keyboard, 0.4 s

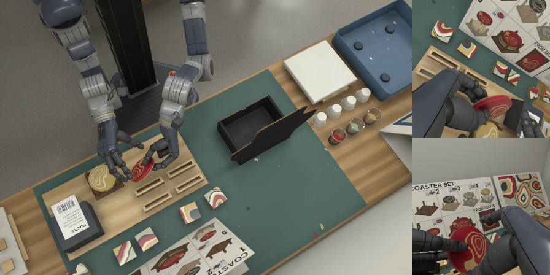R -177 1008 310, 61 67 -42, -25 -34 -91, 96, tips 15 -12 123, 23 102 126, 6 106 126, -10 40 66, -22 39 59. L -134 1020 307, -76 41 -50, -62 -67 40, 5, tips 15 -37 124, 24 -57 125, 6 -57 125, -10 -43 56, -22 -42 51. Base. Camera 1211, 3 93 36, 100 -3 0

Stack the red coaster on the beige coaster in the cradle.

R> d17 f16 s10 L> x5
